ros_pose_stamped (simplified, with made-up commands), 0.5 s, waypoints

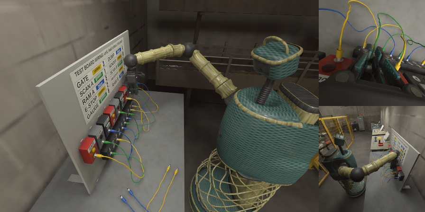R 803 -224 246, -4 0 -100, 2 100 0, 12. Base. Camera 539 746 831, 6 -81 -58, -100 -10 2
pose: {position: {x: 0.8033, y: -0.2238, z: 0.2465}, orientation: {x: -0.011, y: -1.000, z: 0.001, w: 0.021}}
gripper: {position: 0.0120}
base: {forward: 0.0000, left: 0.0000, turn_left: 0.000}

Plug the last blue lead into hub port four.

pose: {position: {x: 0.8021, y: -0.2245, z: 0.2468}, orientation: {x: -0.011, y: -1.000, z: 0.001, w: 0.021}}
gripper: {position: 0.0356}
base: {forward: -0.0001, left: 0.0001, turn_left: 0.000}
